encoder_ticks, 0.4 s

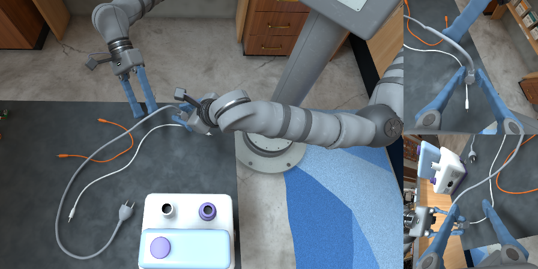R joints 57 35 -46 69 -102 77 -20, 701 -152 110, 28 77 -58, 35 -64 -68, 60. L joints 63 15 -61 74 -120 79 -47, 623 -87 80, 8 -66 -74, -95 -27 14, 24. Camera 846 227 719, -31 -31 -90, -72 69 1
2693,2447,1530,2836,882,2927,1817,60,2766,2219,1352,2893,687,2944,1513,24

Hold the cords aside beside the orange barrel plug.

2869,2315,1312,2739,533,2901,2070,60,2831,2242,1209,3001,446,2884,1482,0
